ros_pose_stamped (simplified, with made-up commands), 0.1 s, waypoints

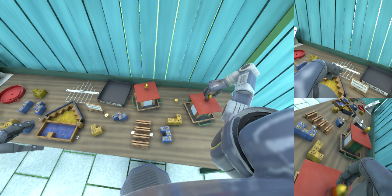R 413 -553 1033, 0 0 -100, 41 91 0, 16, tips 14 30 124, 24 62 126, 6 60 125, -10 43 56, -22 42 51. L 368 342 1207, 35 -59 -73, -92 -37 -14, 96, tips 15 12 123, 21 -106 124, 4 -106 125, -13 -107 122, -28 -104 102. Base. Head -18 54. Camera 102 -23 1651, 55 -17 -81, -30 -95 0
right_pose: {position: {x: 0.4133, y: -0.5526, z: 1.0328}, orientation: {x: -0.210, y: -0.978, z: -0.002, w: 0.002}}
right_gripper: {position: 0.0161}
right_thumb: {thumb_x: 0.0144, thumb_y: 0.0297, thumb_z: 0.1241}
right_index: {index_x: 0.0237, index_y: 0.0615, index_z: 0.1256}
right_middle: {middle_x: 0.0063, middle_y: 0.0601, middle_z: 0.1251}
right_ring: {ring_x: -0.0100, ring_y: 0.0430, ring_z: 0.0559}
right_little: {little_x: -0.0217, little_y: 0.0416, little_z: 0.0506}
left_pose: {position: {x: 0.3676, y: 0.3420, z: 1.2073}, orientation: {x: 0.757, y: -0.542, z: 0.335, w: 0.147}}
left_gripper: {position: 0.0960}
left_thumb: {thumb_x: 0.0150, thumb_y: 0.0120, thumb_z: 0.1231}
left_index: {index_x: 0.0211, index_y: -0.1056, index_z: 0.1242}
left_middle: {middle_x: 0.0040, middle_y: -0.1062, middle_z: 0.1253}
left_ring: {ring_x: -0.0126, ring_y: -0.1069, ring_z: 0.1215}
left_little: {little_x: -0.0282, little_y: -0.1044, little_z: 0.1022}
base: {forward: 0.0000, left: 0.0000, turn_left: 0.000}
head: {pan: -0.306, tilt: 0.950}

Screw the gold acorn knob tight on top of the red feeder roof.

right_pose: {position: {x: 0.4133, y: -0.5526, z: 1.0268}, orientation: {x: -0.209, y: -0.978, z: -0.002, w: 0.002}}
right_gripper: {position: 0.0018}
right_thumb: {thumb_x: 0.0174, thumb_y: 0.0437, thumb_z: 0.1201}
right_index: {index_x: 0.0222, index_y: 0.0527, index_z: 0.1228}
right_middle: {middle_x: 0.0061, middle_y: 0.0547, middle_z: 0.1230}
right_ring: {ring_x: -0.0102, ring_y: 0.0433, ring_z: 0.0557}
right_little: {little_x: -0.0214, little_y: 0.0416, little_z: 0.0506}
left_pose: {position: {x: 0.3675, y: 0.3421, z: 1.2073}, orientation: {x: 0.756, y: -0.542, z: 0.336, w: 0.147}}
base: {forward: -0.0001, left: -0.0003, turn_left: 0.000}
head: {pan: -0.305, tilt: 0.950}
